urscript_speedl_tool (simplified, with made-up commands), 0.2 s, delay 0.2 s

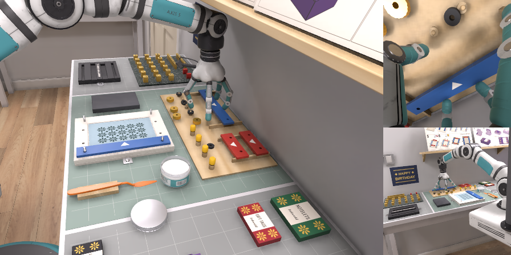R 78 431 822, 4 100 1, 96 -4 29, 98, tips 0 -54 147, 103 -33 137, 34 46 147, -35 47 147, -103 -34 138. Base. Camera 462, 3 55 84, 100 -6 0

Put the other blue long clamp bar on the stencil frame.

speedl(in_tool([0.000, 0.017, 0.002, -0.02, 0.02, 0.00]), a=5)
rq_move(147)
set_thumb([0.000, 0.002, -0.001])
set_index([0.029, -0.012, -0.026])
set_middle([0.006, 0.006, 0.002])
set_ring([-0.004, 0.003, 0.002])
set_little([-0.032, -0.010, -0.029])
set_base([0.000, 0.000, 0.00])
